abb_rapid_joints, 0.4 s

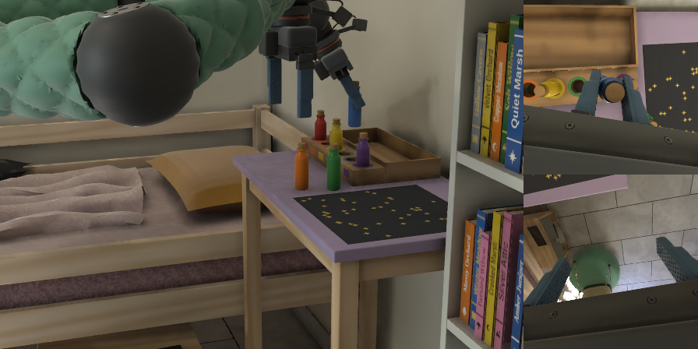R joints 101 64 -87 118 -80 99 -125, 663 -329 1016, 0 0 -100, 0 -100 0, 110. L joints 95 27 -94 88 73 -66 47, 951 -1 942, 47 -17 -87, -32 -95 1, 27. Torso joints 544. Base. Camera 195 -1469 1249, 33 90 -27, 94 -35 -1
T_ROB_R: MoveAbsJ [101.1,63.5,-87.3,117.6,-80.1,98.6,-125.1], vmax, fine, tool0;
T_ROB_R: g_MoveTo 110.0;
T_ROB_L: MoveAbsJ [95.5,26.8,-94.0,87.9,73.3,-66.4,46.9], vmax, fine, tool0;
T_ROB_L: g_MoveTo 26.6;
Set_torso [543.9];
Set_base [0.0,0.0,0.0];

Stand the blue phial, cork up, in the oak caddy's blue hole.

T_ROB_R: MoveAbsJ [101.1,63.5,-87.2,117.6,-80.0,98.7,-125.1], vmax, fine, tool0;
T_ROB_L: MoveAbsJ [92.4,27.4,-94.8,88.7,69.9,-64.4,48.0], vmax, fine, tool0;
T_ROB_L: g_MoveTo 16.8;
Set_base [0.0,0.1,0.0];
